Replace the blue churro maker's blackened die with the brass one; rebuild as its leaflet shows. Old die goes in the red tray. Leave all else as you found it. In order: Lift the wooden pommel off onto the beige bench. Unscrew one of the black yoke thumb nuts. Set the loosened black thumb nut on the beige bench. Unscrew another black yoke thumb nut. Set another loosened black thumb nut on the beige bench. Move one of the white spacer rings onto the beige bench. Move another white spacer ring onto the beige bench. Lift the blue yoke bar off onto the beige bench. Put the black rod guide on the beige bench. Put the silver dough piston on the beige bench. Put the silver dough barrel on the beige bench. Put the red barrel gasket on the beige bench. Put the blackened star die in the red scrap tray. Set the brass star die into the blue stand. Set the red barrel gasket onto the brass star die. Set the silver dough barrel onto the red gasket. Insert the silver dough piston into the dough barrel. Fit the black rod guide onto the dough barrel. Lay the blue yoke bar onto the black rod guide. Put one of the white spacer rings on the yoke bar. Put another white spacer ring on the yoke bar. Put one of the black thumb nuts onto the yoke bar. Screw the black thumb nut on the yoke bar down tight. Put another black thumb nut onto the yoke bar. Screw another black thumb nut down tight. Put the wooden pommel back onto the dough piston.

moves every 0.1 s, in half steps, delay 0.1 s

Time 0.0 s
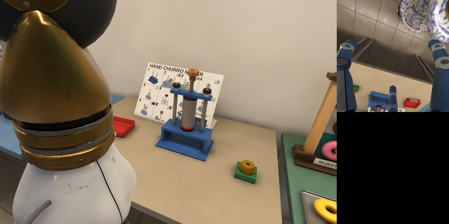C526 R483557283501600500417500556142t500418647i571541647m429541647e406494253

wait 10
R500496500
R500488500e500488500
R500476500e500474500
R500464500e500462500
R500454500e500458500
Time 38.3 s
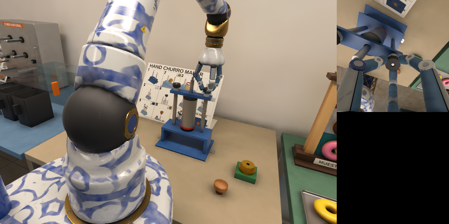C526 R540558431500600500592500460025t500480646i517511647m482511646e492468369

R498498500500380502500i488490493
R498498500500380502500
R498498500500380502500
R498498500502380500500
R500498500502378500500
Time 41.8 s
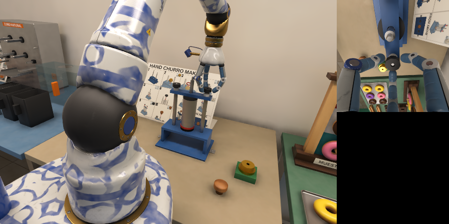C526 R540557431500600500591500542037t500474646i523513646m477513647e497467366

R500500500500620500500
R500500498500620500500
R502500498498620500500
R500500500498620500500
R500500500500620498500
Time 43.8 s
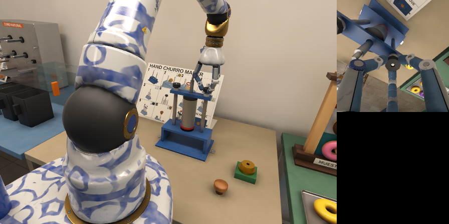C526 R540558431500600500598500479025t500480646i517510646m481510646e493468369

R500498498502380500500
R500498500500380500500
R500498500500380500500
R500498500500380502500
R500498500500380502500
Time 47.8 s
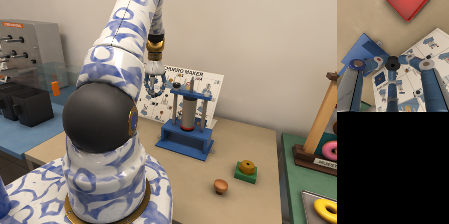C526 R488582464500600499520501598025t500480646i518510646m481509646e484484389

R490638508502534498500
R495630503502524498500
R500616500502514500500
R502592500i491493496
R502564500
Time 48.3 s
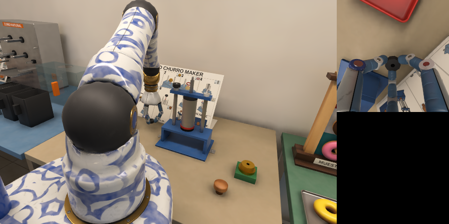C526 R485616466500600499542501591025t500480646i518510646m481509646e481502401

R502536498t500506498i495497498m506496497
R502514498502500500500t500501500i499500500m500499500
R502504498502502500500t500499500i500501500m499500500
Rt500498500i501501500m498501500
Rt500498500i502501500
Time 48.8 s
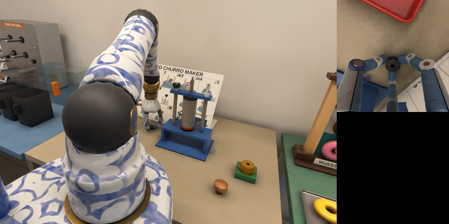C526 R485622466500600500543500590028t500478646i519510646m479510647e481508403

Rt500497500i502502500m498502500
Ri503502499m497502500
Rt500497500i502501500
Rm497502501
hold
R500482500t500500499i499500500m498501501
R500456500t500501500i499500500
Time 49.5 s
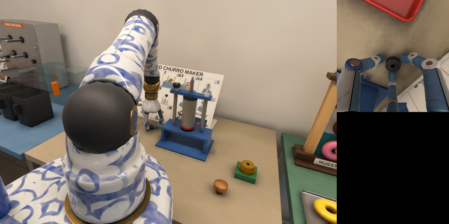C526 R485622466500600500543500590035t500474646i522512646m477512646e482508403

R500422500t500499500i500501500
R502394500i502501501m500501500
R502376498500510500500
R503368496498524500500t500499500
R507366493498542500500t500499500i501501500
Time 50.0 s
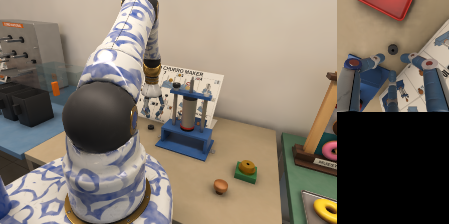C526 R486600466500600501545499589038t500473646i523513647m476513647e481494396

R514366489498558500500
R522370482498574500500
R529374475498588500500
R537386469498600500500
R541400465498606500500
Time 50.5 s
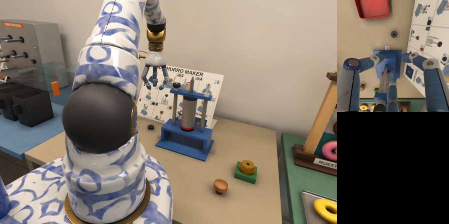C526 R490565462500600500587500550039t500472646i524514647m476514647e478478384

R544418464498608500500
R544434464498608500500
R544450464498608500500
R544462464498608500500
R541476465498608500500
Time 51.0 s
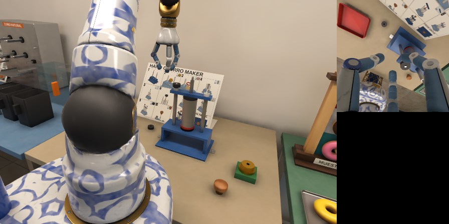C526 R502545452500600500589501454039t500472646i524514647m476514647e477469375

R539492467498606498500
R534510472498600498500
R525528478498588500500e498496498
R513552488500560500500e501502506
R507570495500532498500t500501500i499499500m502499500
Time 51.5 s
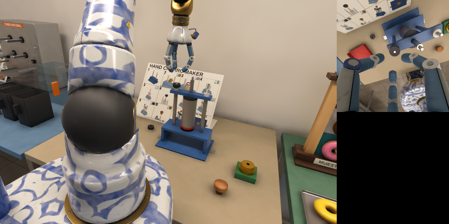C526 R511544444499600500515500401039t500472646i524514647m476514647e476467372

R500566498t500504500i496497500m505497500
R498548500500504500500
R500526500t500504500i496497500m505497499
Rt500504501i496497500m505497500
R500500500t500504500i496498500m501500500
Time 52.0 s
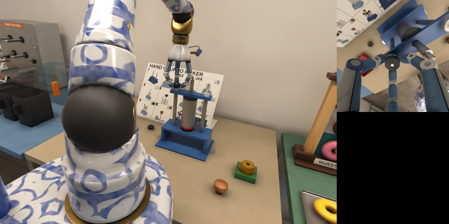C526 R512559444499600500500500400030t500476646i520511647m480511647e476469375

Rt500502500i498499500
R500500500500496500500t500503498i495497497m506497497
R500500500500466500500t500507497i491495495m511494495
R500500500500430500500i490494495m512493495
R502500502500402500500t500507497m511494495
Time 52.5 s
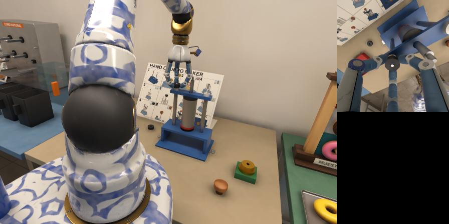C526 R512559443500600500510500401026t500478646i518511646m481510647e477469375

R502498502500386500500t500508497i490493495m511494495
R500498500502380500500t500509496i489492494m513493494
R500500500502380502500t500510496i488491494m515492493
R500498500500380502500
R500498500500380500500
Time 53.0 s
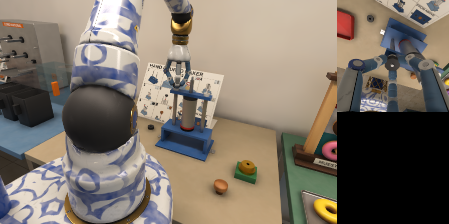C526 R512559444500600500590500457025t500479646i517510646m482510646e482468373

R498500500500378500500m513493493
R498500500500378500500
R500498500500380502500
R500498500500380502500
R500500500500380500500
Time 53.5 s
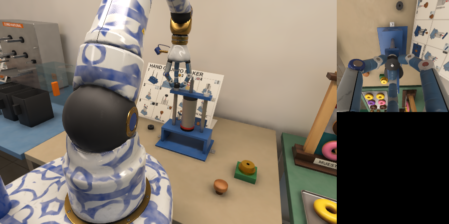C526 R512559444500600500578499563025t500479646i517510646m482510646e488467371

R500498498500380500500
R500498498500380500500
R500500498500380500500
R500500498498380500500
R500500498498380502500i487492493m512491494
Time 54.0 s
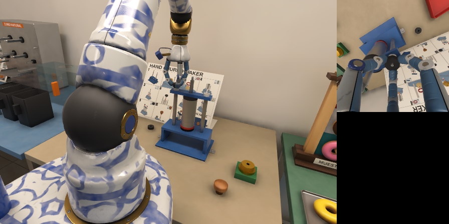C526 R512559444501600501478499597025t500479646i518510646m483510646e493467369

R500498498500378502500
R502498498500378500500
R502500500500380500500
R502500500500380500500
R502500500500380500500
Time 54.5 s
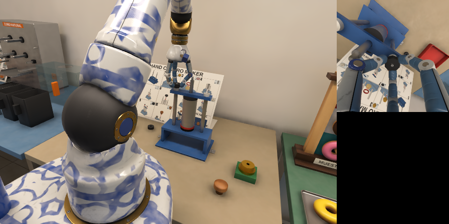C526 R512559443500600500402500522025t500479646i517510646m482510646e499468367

R502500500500380500500t500509496i490492494m511493494
R502500500500388500500t500504499i496497498m505497498
R502500502500402500500t500499500i501500500m499500500
R500500502500466500500i501500500m499500500
R500500500500544500500t500498500i501500500m499501500
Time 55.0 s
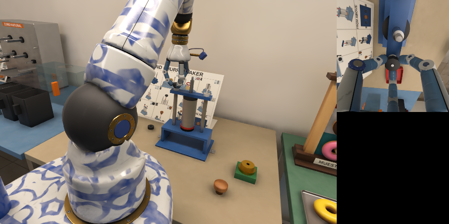C526 R512558443500600501432500427027t500479646i518512646m481511647e506470366

R500500500500594500500t500497500i502500500m499501500
R500500500500614500500t500496500i503502500m497501500
R500498500500620500500
R498498500500620500500i503501500
R498500500500620500500m499501500
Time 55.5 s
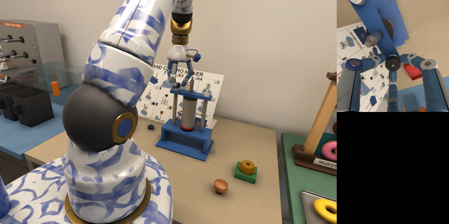C526 R512558444500600501400500495034t500474646i521513647m478512647e501469367

R500500500500620498500
R502500500500620498500
R500500500500620500500
R500500500500622500500
R500498502500620500500
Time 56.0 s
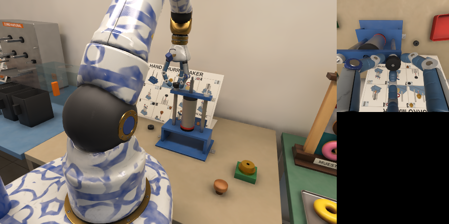C526 R512559444500600500452500588037t500474646i523513647m477513647e494467369

R502498500500620500500
R502500500500620500500
R500500500500620498500
R500500500500620498500
R500500500500620500500
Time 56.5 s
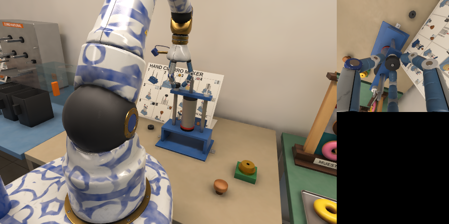C526 R512559444500600500558500581037t500474646i523513647m477513647e489467371

R502500500500620500500
R500500500500620498500
R500498498500620498500
R500498498500622500500
R500500500500620500500
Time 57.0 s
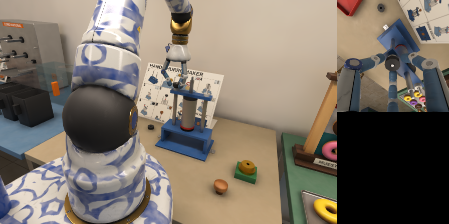C526 R512558444500600500599500483037t500474646i523513647m477513647e483468373

R500500500500620500500
R500500498500620498500t500501500i498499500m502499500
R500500498500612498500t500505500i496498500m505497500
R500500500500600500500i496498500
R500500500500568500500t500505500i496498500m505497500
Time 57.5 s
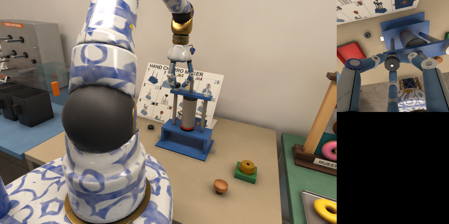C526 R512558444500600500529500404033t500475646i522512647m479513647e477469374

Rt500505500i496498500m501499499
R500498500500476500500t500500499i495498500m500499499
R500500500500430500500t500502499i497498499m504496498
R500500500500400500500t500507497i493495496m511493496
R498498502500386500500t500511496i489491493m516492493
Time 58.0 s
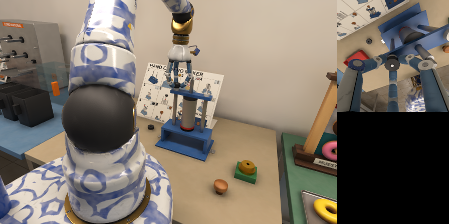C526 R512558444500600500523500403028t500478647i517511647m480511647e477469375

R500498502500380500500t500512495i488491493m516492493
R500498500500380500500
R500498500500380500500
R500498500500378502500
R500498500500378502500
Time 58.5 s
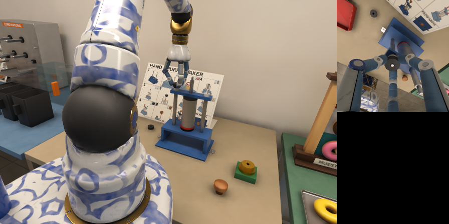C526 R512559444501600500597499476025t500479646i518510647m483511647e483468373

R500498500500380500500
R500498500500380500500
R500498500500380502500
R500498498500380502500
R500498498500380500500
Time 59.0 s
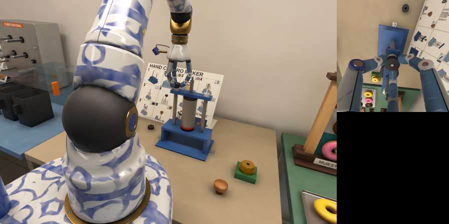C526 R512558444500600500563500577025t500479646i518510647m483511647e488467371

R500498498500380500500
R500498498500380502500
R500500498500380502500
R500500498500380500500
R500498498500378500500m513492493
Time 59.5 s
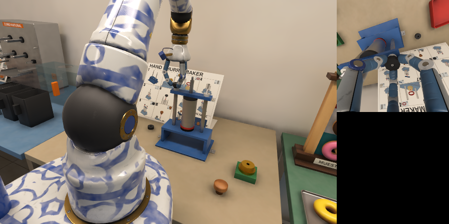C526 R512558444500600501459499591025t500479646i518510647m483511647e494467368

R502498500498378500500i487491492
R502500500498380500500
R502498500500380502500
R502498500500380502500
R502498500500380500500t500510496i488493494m510492495
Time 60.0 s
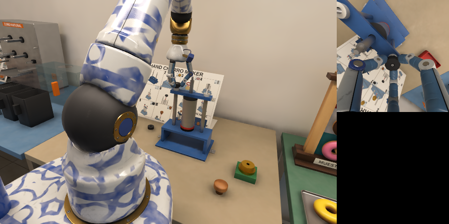C526 R512558444500600500400500502025t500479646i519510646m484511647e500468367

R500498500500388500500t500504499i495497498m504496498
R502498500500400500500t500499500i501500500m500499500
R502498500500434500500t500499500m500501500
R500500500500474500500t500498500i502500500m499501500
Rt500497500i502501500
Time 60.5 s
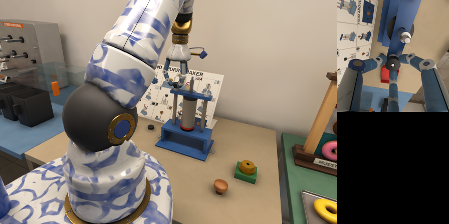C526 R512558444500600500438500421028t500478647i520510647m481512647e506470366

Rt500496500i503502500m498502499
R500500500500500500500
Rt500499500
R500500500500518500500i501501500m498501500
R498500500500556500500t500499500m498500500
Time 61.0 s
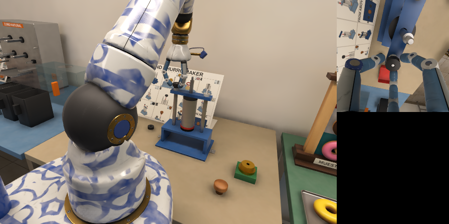C526 R512558444500600500440500420035t500474647i523512647m479514646e506470366

R498498500500590500500t500499500
R500498500500608500500i500501500m499499500
R500498500500618500500
R500500500500620498500
R500500500500620498500
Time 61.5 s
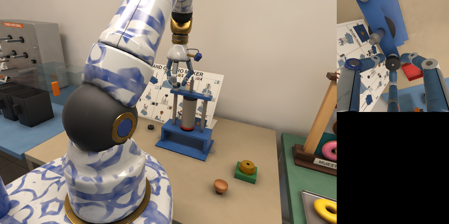C526 R512558444500600500400500499037t500473647i523513647m477513646e499468367

R500500500500620500500
R500498500500620500500
R500498500500620500500
R500500500500620500500
R502500500500620498500
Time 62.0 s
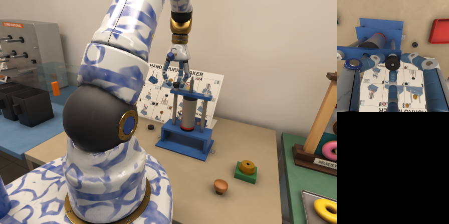C526 R512558444500600500446500584037t500473647i523513647m477513646e494467368

R502500500500620498500
R500500500500620500500
R500500500500622500500
R502500500500620500500
R500498500500620498500
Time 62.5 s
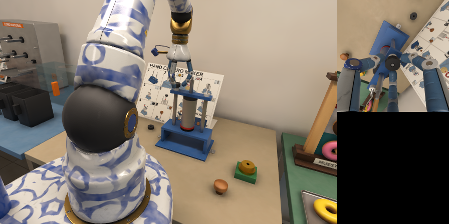C526 R512558444500600500553500585037t500473647i523513647m477513646e489467370

R500498500500620498500
R500500500500620500500
R500500500500620500500
R500500498500620500500
R500500498500620498500
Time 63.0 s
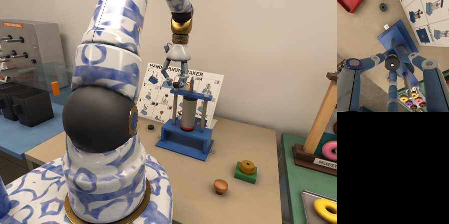C526 R512558444500600500599500490037t500473647i523513647m477513646e483468373

R500500498500620498500
R500500500500620500500
R500500500500616500500t500505500i496497500m504498500
R500498500500606500500
R500500500498582500500t500505500i496497500m504498500
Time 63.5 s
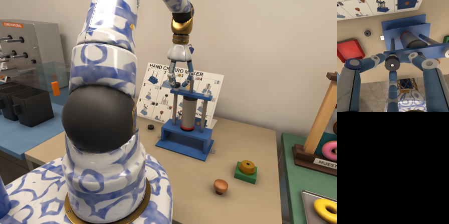C526 R512558444500600500535500406035t500474647i522513647m478513646e477469375

R500500500498544500500t500505500i495498500m504497500
R500500500500498500500t500501500i495498500m500499500
R500500498500448500500t500503499i495498498m505496498
R500500500500410500500t500507497i490495495m510494495
R500500500500390500500t500511495i489493493m514493493
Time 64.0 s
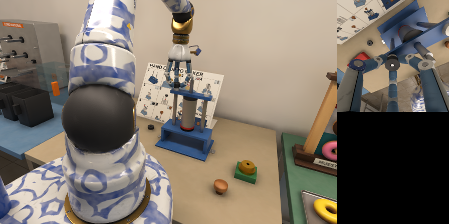C526 R512558444500600500514500401027t500478647i518511647m480511647e476469375

R500498500502382500500t500511495i488492493m515493493
R500498500502380500500m514493493
R500498500500378500500
R500498500500378500500
R500498498500380502500
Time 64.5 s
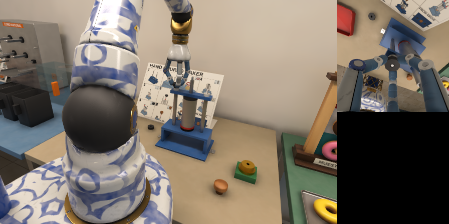C526 R512558444501600500594499466025t500479646i517510646m481511646e482468373

R500498498500380502500
R500498498500380500500
R500498498500380500500
R500498498500380500500
R502498498500380502500
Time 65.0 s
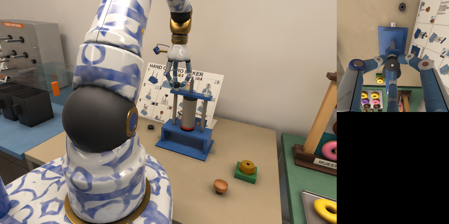C526 R512558444501600500572499570025t500479646i517509646m482511646e487467371

R502498498500380502500
R502498500500380500500
R502498500500380500500
R502498500500380500500
R502498500500380500500
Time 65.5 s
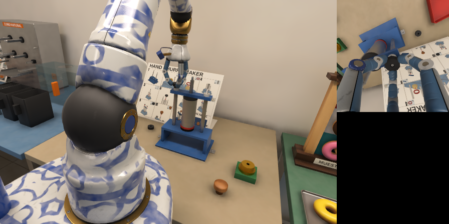C526 R512558444500600501469500595025t500479646i518509646m482511646e493467369

R502498500500380500500
R502498500500378500500
R502498500500378500500
R502498502500380500500
R502498502500380500500
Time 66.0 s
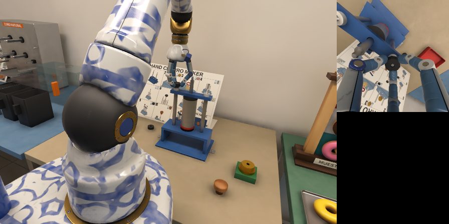C526 R512558443500600501401500513025t500480646i518510646m482511646e499468367

R500498502500384500500t500506498i493496497m507495497
R500498502498392500500t500501500i499499500m501499500e531512496
R500498502500436500500t500499500i501500500m499500500
R500500500500516502500t500498500i501500500m499501500
R498500500500578500500t500497499i501501499m499501499
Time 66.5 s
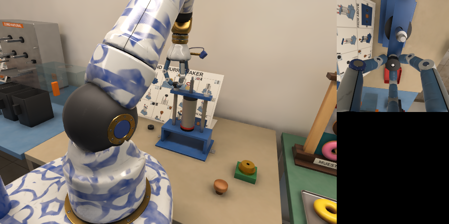C526 R512558444500600500431500428027t500479647i519511647m481512647e506470366

R498500500500608500500t500497500i502502500m498501500
R498500500500618500500t500497500i502502500m497501500
R500498500500620500500
R500498500500622498500t500498500i502501500
R500500500500622498500m499500500
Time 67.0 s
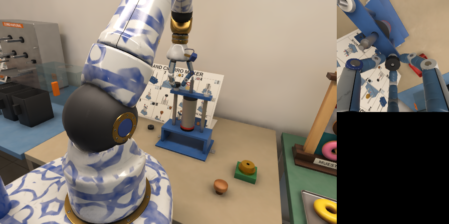C526 R512558444500600500401499512034t500475646i522512647m478513646e500468367

R500500500500620500500i501501500
R500500500500620500500
R500500500500620500500
R500500502500620500500
R502498502500620498500
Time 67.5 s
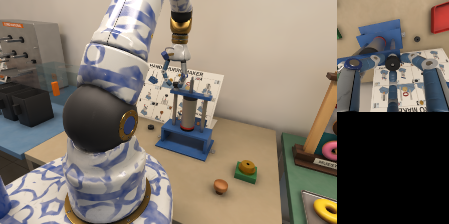C526 R512558444500600500468500595037t500474646i523513647m477513646e494467368

R502498500500620498500
R500500500500620500500
R500500500500620500500
R500500500500620500500
R500500498500620498500
